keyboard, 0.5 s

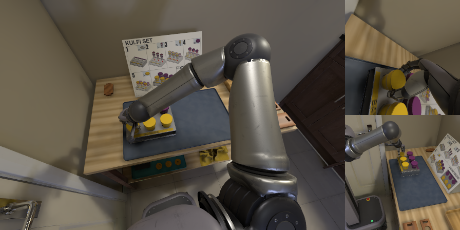R -175 515 308, 6 99 12, -88 0 47, 53, tips 13 3 105, 20 68 106, 5 68 106, -9 36 48. Base. Head -19 55. Camera 1423, 0 82 57, 100 0 0

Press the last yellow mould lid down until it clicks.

> a23 r23 w14 k3 j8 z18 thumb 0 -4 0 index -1 12 0 middle 0 12 0 ring 0 -2 7
